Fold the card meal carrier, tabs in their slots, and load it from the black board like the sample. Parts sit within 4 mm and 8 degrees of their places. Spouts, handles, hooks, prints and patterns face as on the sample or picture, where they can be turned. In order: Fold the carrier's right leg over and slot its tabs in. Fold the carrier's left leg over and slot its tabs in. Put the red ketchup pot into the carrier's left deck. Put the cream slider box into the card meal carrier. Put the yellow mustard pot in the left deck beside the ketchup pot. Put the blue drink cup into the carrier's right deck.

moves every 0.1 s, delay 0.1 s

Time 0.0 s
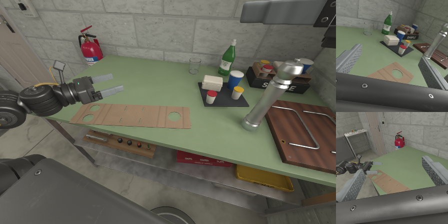C546 R533506312430511571570494571110e633531266 L451565353581507559559491420110e350581274 E522546

hold
R500498500 L500499500
R500495500e500495500 L500495500e500495500
R500490500e500490500 L500489500e500489500
R500484499e500484500 L500484500e500484500
R500480499e500480500 L500480499e500481500
R500475499e500477500 L500476499e500478501
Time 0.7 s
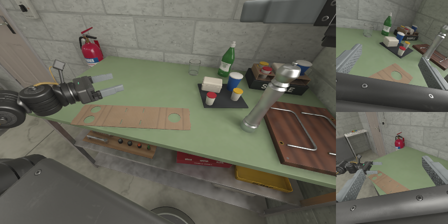C546 R533506312430511571570494571110e633529266 L451564353581507559559491420110e350580274 E522546

R500474500e499476500 L500474500e500476502
R500475500e500476500 L500475500e500477502
R500478500e500478500 L500478500e500478500
R501479500e500479500 L500478500e500478500
R501479500e500479500 L500479500e500478500
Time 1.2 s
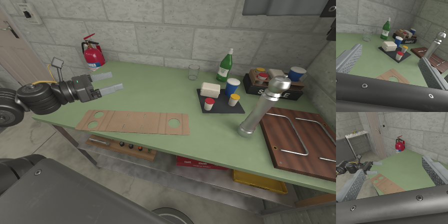C546 R533504312430511571570494571110e633528266 L451563353581507559559491420110e350579274 E522546

R500479500e501479500 L501479500e500479500
R500479500e500478500 L501479500e500479500
R500478500e500478500 L500477499e500478500
R500478500e500479500 L500478499e500479499
R500478499e500478500 L500478500e500478500
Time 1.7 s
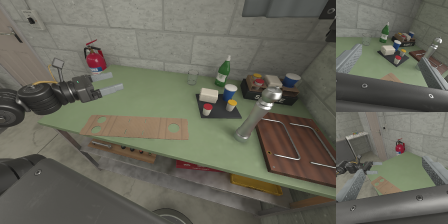C546 R533504312430511571570494571110e633528266 L451563353581507559559491420110e350579274 E522546

R500478499e500478500 L500478500e500477500
R500479500e500479500 L500479500e500478500
R500479500e500479500 L500480500e500480500
R500479500e500479500 L500479500e500480500
R500479500e500479500 L500479500e500479500
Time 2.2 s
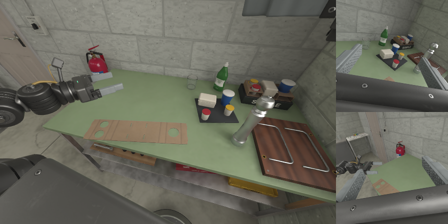C546 R533504312430511571570494571110e633528266 L451563353581507559559491420110e350579274 E522546

R500480500e501480500 L500480500e500480499
R501478500e500479500 L500478500e500478500
R501480500e500480500 L500479499e500479500
R500480500e500480500 L500480499e500480500
R500481500e500480500 L500481500e500481500
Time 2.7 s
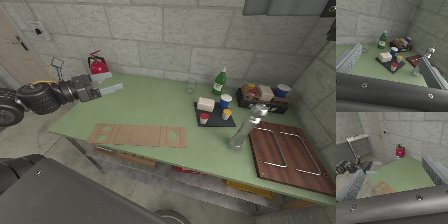C546 R533505312430511571570494571110e633528266 L451563353581507559559491420110e350579274 E522546

R500482499e501482500 L500482500e500481499
R500487499e501485500 L500486500e501483498
R500493500e501491500 L500492500e501490498
L500497500
R500499500
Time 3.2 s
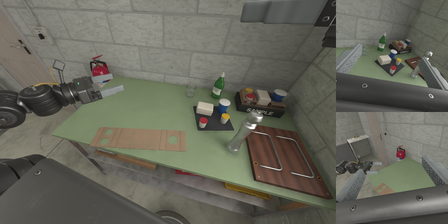C546 R533507312430511571570494571110e633531266 L451565353581507559559491420110e350581274 E522546

hold
hold
hold
B498500498
B490500490
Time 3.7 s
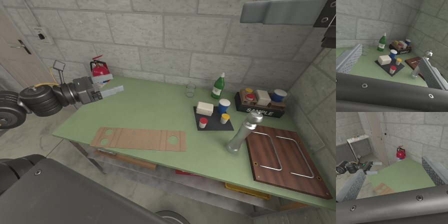C546 R533506312430511571570494571110e633530266 L451565353581507559559491420110e350581273 E522546

B476501476
L500498497 B462501461
R500497490 L500496492 B450502451
L500496492 B441503443
B437504437
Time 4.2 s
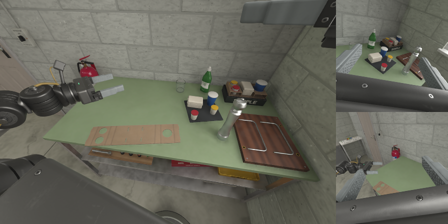C546 R534506312430511570570494571110e633531266 L451564353581507559559491420110e350581274 E522546

L500500500 B435504436
B439503441
L498501502 B446503448
B455502456
B466501467
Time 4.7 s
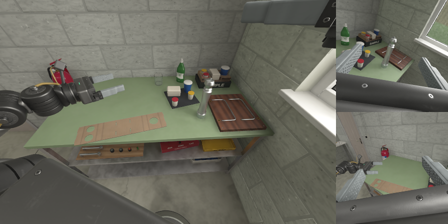C546 R534506312430511571570493571110e634531267 L452564353581507559559491420110e351581275 E522546

B481501483
L500502505 B494500495
R500502508 B501500507
L500502505 B504500518
B506501529
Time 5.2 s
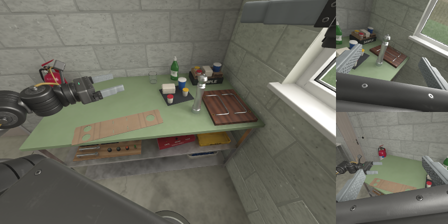C546 R533507312430511571570494571110e633530265 L451565353581507559559491420110e350581273 E522546

L497499497e498495497 B508501540
Le497494496 B509501548
R498499499 B510501557
R499500502 Le498494499 B511501564
L500501502 B513501571
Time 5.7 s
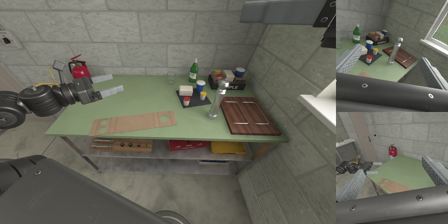C546 R533506312430511571570494571110e633530266 L451564353581507559559491420110e349579273 E522546

B514501575
Le499497499 B515501578
L499499499 B515502582
B515502583
R499500500 B515502583
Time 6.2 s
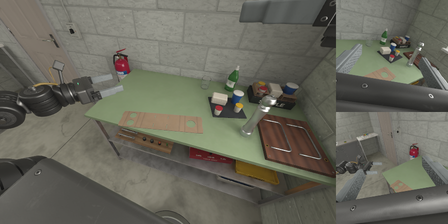C546 R533506312430511571570494571110e633530266 L451564353581507559559491420110e349578272 E522546

B515502581
B514502578
B513502574
B512502568
B511501562
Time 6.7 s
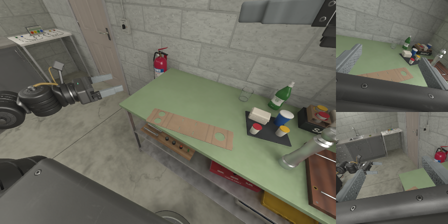C546 R533506312430511571570494571110e633530266 L451565353581507559559491420110e349578272 E522546

R501500499 B510501554
B508501547
Le502505501 B506501537
B504501527
R501499498 L501499499e502507502 B503501517
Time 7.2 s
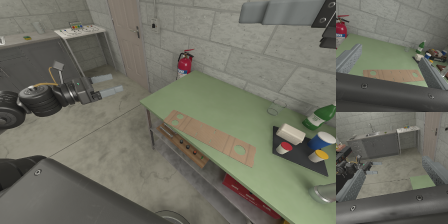C546 R533507312430511571570494571110e633531266 L451565353581507559559491420110e350579272 E522546

L502500499e503509504
hold
hold
R501500499
hold
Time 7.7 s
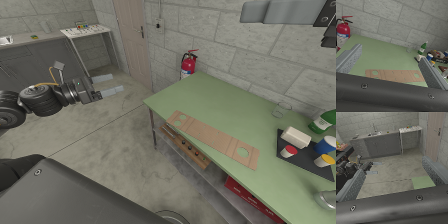C546 R533506312430511571570494571110e633530266 L451565353581507559559491420110e350581273 E522546

L500500500
hold
hold
hold
B500500500 E496500
E476503
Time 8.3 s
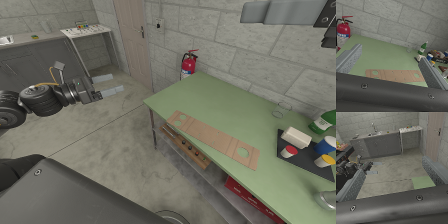C546 R533506312430511570570494571110e633531266 L451565353581507559559491420110e350581273 E522546

E445506
E412510
E391512
E391512
E412510
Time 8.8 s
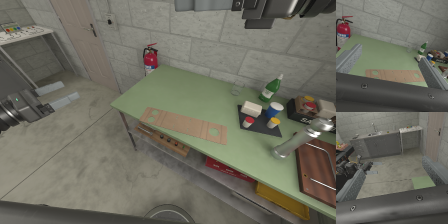C548 R497505320408511537536494593110e607530317 L406564324550507586586491450110e345580211 E498548

E445506
hold
hold
hold
hold
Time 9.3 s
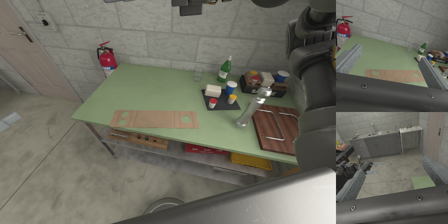C550 R480505318402511518518494598110e589529337 L389563305533507594594491468110e352580182 E487549

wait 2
R499502506493501503460 L494504502500499499460
R497505515484502506460 L485510506500497498460
R495510529472504511460 L473519511499494495460
R495515541461506515460 L464527516498492493460
R496522549455507518460 L461536519498492492460
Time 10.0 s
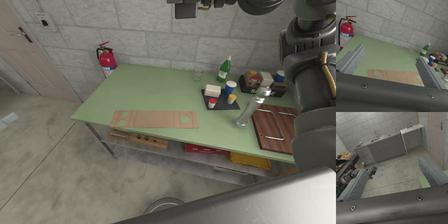C550 R479508326402506520521524595083e588542340 L382569308528506596595486473085e353583183 E487549

R498527553453508520464 L463541521498492492460e500508507
R501533556452510520500 L469547522497493492460e498508511
R505539557453511520500 L475550523496494492460
R509546557454512520500 L484553525496496492466
R512551555456513519500 L493554527495498493500
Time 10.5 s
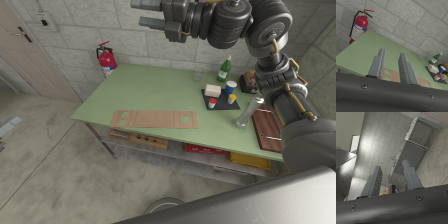C550 R479524354407495536510591539040e589573338 L365592319518508598595471486013e352589189 E487549

R514555551459514519500 L502555529495499494500
R517559546462514518500 L509554531495501494500
R520563542463515517500 L518553532495503495500
R523564538465516517500 L524549533495504496500
R524566532468517516500 L530545533495505497500
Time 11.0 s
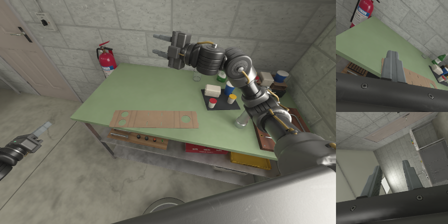C550 R488554379420501560479593471040e591598327 L369620335520514597591460487000e356605207 E487549

R526568527470517515500 L535543533495506498500
R528569523472517515500 L540540532495507499500
R529568518474517514500 L543537531495508500500
R530568513475518513500 L546534530495509501500e522522540
R531568508476518513500 L548532530496509502500
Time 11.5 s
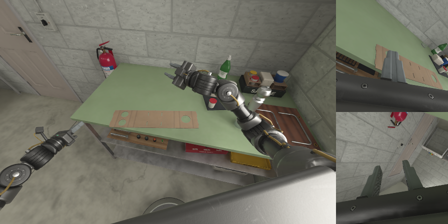C550 R502590391439518577444559442040e592617311 L388641352532522592588457480000e366619227 E487549

R533568504478519512500 L551530529496510503500
R534566500479519511500 L553527528496511504500
R536567496480519510500 L555525527497512506500
R536566492481520510500 L556524526497513507500
R538565487482521509500 L557523524497514509500
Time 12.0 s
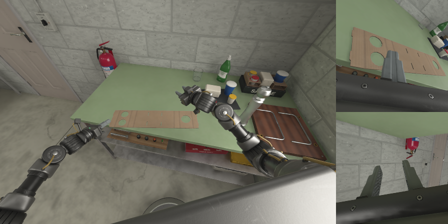C550 R520625392460539583416522450040e593631293 L416656367547530583586462465000e378624250 E487549

R538563484484521509500 L557520523498514511500
R539561480485521508500e504514464 L556519522499516514500
R541560476485521507500 L555518521499518517500
R540555475487520506500 L549516521500518520500
R537551474488519505500 L543514521502517521500
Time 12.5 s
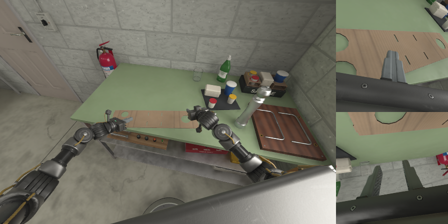C550 R540657382484558580402497482040e594638274 L445667379560545566579481442000e392618276 E487549

R528538479491515503500 L529509517502514518500
R519524485494510502500 L517505511501510513500
R509512493498505501500 L507502505500505507500
hold
hold
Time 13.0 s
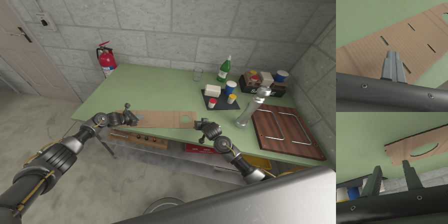C550 R551672374495566575400491502040e594640267 L456670385559557556569500427000e400611288 E487549

hold
hold
hold
R499505502 L500506501
R497510503499500500500 L500513502
R496515505 L501520502
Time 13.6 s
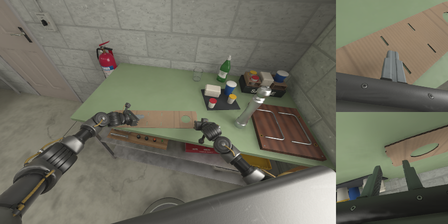C550 R550673375496566575400491502040e593640268 L456672386559558556569500428000e402611289 E487549

R495515506 L501522502500499500500
R493511504 L500518501
R492504502 L500512500
R490503501 L499513498
R490503502
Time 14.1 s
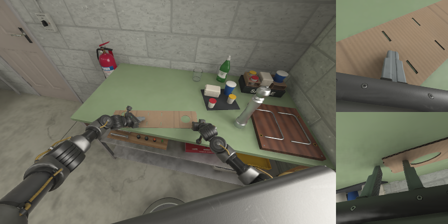C549 R547678378496566575400492502041e589641271 L456678388560556558569501428000e406612292 E487549

R493503502
L497513498
hold
hold
R495495502
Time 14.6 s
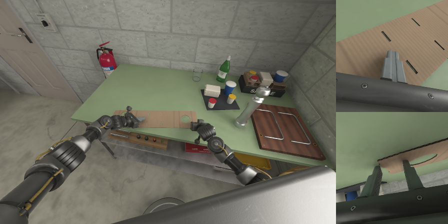C549 R546678377497567575400492502041e589641271 L456677388560555558569501428000e406612292 E487549

R494487502
R494476503
R491469503
R488465503e500497511
R485468502e499497513
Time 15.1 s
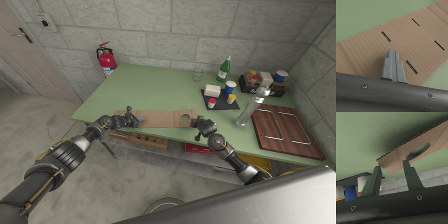C549 R544666377496567574400492502041e589640274 L456677388560555558569501428000e406612292 E487549

R484473502e498497513
R487481503
R496498503500499503500
R506515502500499505500
R512529501500500507500
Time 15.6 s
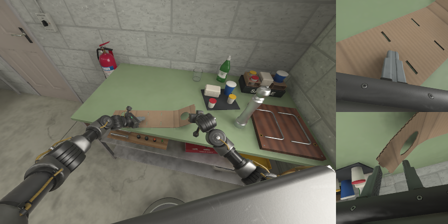C549 R542660377494567574401489502041e587641274 L456677388560555558569501428000e406612291 E487549

R512532501500500508500
R512529501500500510500
R512524501500500512500e504502485
R509519501500500513500
R506515501500500512500
